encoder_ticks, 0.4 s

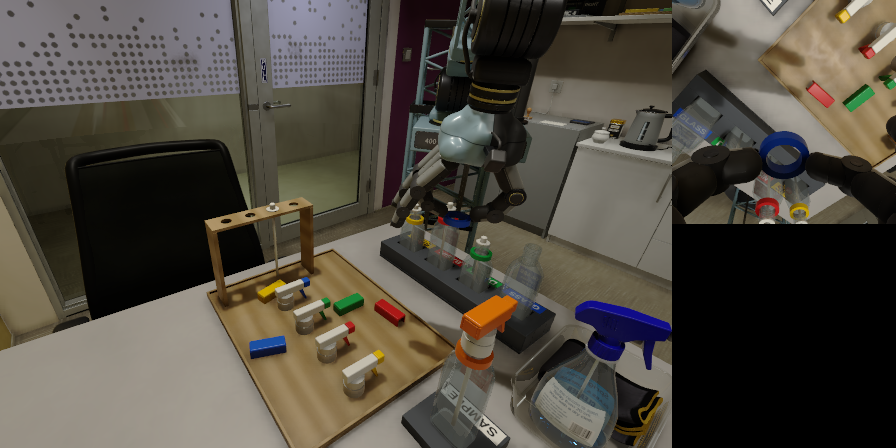R joints -4 39 0 83 -3 65 88, 788 44 263, -11 -6 -99, 13 -99 4, 33, tips 0 -29 158, 30 95 176, 0 27 160, -30 97 176. Torso joints 487. Base. Camera 1329 19 508, -84 -29 -47, -33 94 2
1998,2487,2050,2989,2011,2793,3055,33,0,-29,158,30,95,176,0,27,160,-30,97,176,487,0,0,2048

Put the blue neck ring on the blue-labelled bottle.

1909,2453,2058,3096,2017,2728,3140,19,0,-24,156,30,94,176,0,19,157,-30,97,176,487,0,0,2048
